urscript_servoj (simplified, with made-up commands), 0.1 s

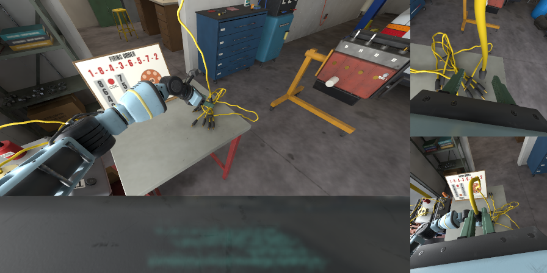R joints 136 21 -83 65 108 -71 7, 583 -48 1448, 54 53 -65, 70 -72 -1, 15. L joints 81 14 -68 60 84 -45 -27, 662 -13 997, 39 -67 -63, -86 -50 0, 63. Torso joints 498. Base. Head 0 52. Camera 115 0 1415, 62 0 -79, 0 -100 0
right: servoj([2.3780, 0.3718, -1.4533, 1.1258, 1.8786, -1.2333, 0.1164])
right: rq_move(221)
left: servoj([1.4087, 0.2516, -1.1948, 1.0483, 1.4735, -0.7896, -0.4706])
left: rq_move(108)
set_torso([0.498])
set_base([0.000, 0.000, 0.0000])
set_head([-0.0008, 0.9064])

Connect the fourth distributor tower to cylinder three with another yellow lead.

right: servoj([2.3774, 0.3735, -1.4530, 1.1273, 1.8780, -1.2315, 0.1163])
right: rq_move(237)
left: servoj([1.4105, 0.2298, -1.1802, 1.0084, 1.5080, -0.8114, -0.4878])
